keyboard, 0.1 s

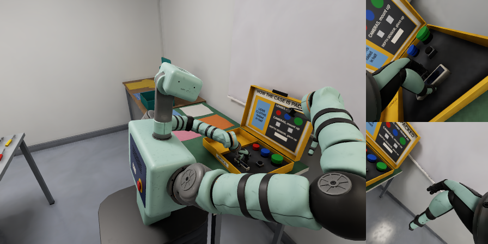R 426 375 504, 0 100 0, 90 0 43, 81, tips 13 -10 103, 18 89 104, 3 89 105. L 299 705 838, -1 100 0, -91 -1 -42, 21, tips 13 -22 104, 17 -55 105, 3 -55 106. Base. Camera 1556, -2 46 89, 100 4 0

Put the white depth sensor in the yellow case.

R> x15 thumb 0 3 0 index 0 -3 0 middle 0 -5 0 L> x1 thumb 0 6 1 index 0 -4 1 middle 0 -3 1
